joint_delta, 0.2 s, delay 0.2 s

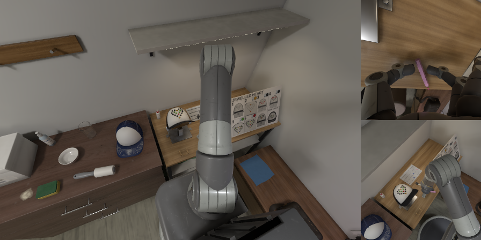R joints 24 49 -7 120 -26 7 74, 438 -259 806, 2 -16 -99, 17 -97 16, 26, tips 0 -25 158, 30 125 157, 0 23 160, -30 117 163. Torso joints 849. Camera 8 128 1710, 56 -23 -80, -38 -93 0

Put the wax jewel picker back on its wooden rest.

R396496410499679544767500t500500500i500500500m500501500r500506495
